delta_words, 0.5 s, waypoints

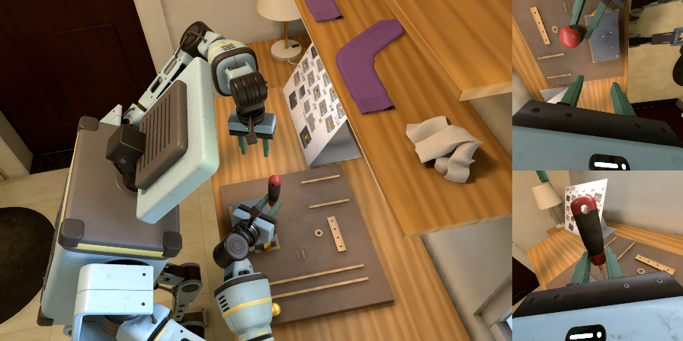R -24 955 658, 49 25 84, 86 0 -50, 26. L -63 838 745, 0 100 0, -98 0 21, 50. Base. Camera 1152, -6 78 63, 100 7 0

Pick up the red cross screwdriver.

R left 14 up 1 near 11 tipaway 8 ccw 16 tipright 4 close 12 L right 16 down 1 near 63
